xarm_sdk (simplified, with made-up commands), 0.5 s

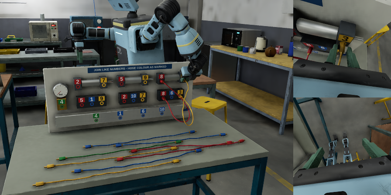R 345 -120 326, 0 0 -100, 0 -100 0, 110. L -189 393 272, -4 -76 -65, -100 4 1, 26. Base. Camera 574 1836 671, -33 -90 -30, -94 34 1
right.set_servo_cartesian([345.5, -119.8, 326.4, 180.0, 0.0, 0.1])
right.set_gripper_position(850)
left.set_servo_cartesian([-188.8, 393.3, 272.0, 178.9, -49.3, -91.4])
left.set_gripper_position(203)
base.move(0.0, 0.0, 0.0)

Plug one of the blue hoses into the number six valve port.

right.set_servo_cartesian([345.6, -119.9, 326.3, 180.0, 0.0, 0.1])
left.set_servo_cartesian([-187.1, 464.0, 299.8, 178.8, -49.7, -99.6])
base.move(0.0, -0.2, 0.0)
